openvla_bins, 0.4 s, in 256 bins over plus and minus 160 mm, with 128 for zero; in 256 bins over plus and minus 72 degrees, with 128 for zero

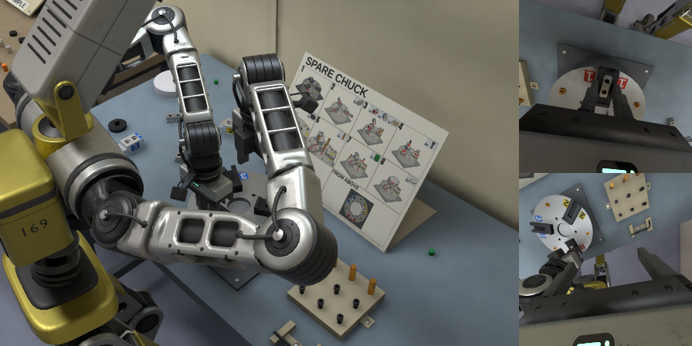R 4 4 1049, 1 73 68, 57 56 -61, 110. L -107 89 1261, 0 74 68, -70 -48 53, 26. Base. Camera 1032, -1 -74 -68

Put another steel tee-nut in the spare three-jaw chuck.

128 128 128 128 128 128 255 128 122 125 128 128 128 59 128 128 128
